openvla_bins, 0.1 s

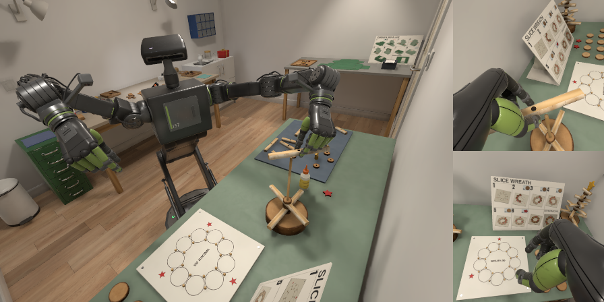R -276 31 535, 46 62 64, 47 44 -77, 18, tips 15 23 124, 15 70 125, 6 43 75, -10 40 66, -21 39 60. L 218 -1 628, -33 82 47, -9 -52 85, 8, tips 17 -29 125, 16 -59 126, 7 -44 67, -10 -41 60, -21 -40 54. Base. Camera 671, -9 -83 -55

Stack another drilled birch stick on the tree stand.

128 128 128 128 128 128 47 128 128 128 128 128 128 128 128 128 128 128 128 128 128 128 123 129 130 127 129 128 0 128 128 128 128 128 128 128 128 128 128 128 128 128 128 128 128 128 128
